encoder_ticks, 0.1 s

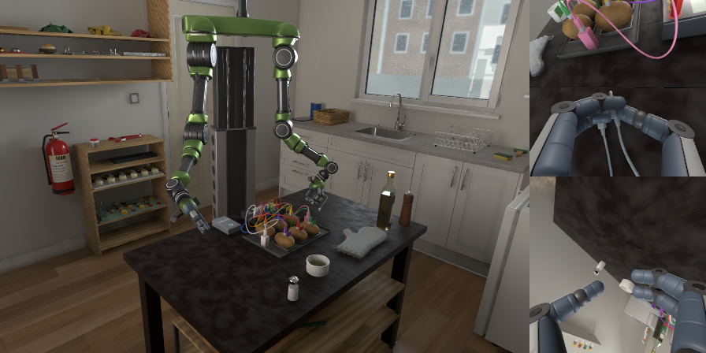R joints 30 14 53 105 -40 94, 642 -354 912, 61 43 -66, -79 28 -55, 34, tips 0 -26 130, 12 25 131, -12 25 131. L joints 57 -5 65 16 -99 -58, 304 312 798, 56 -52 -64, -83 -41 -38, 0, tips 0 6 127, 12 0 126, -12 -13 131. Torso joints 807. Base. Camera 1840 -630 1549, -87 37 -32, 39 92 2
2386,2202,2649,3248,1597,3121,34,0,-26,130,12,25,131,-12,25,131,2693,1993,2787,2235,916,1385,0,0,6,127,12,0,126,-12,-13,131,807,0,0,2048

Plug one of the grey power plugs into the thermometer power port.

2386,2203,2648,3248,1597,3120,34,0,-25,129,12,25,131,-12,25,131,2635,1928,2970,2207,850,1415,0,0,2,126,12,0,127,-12,1,123,807,0,0,2048
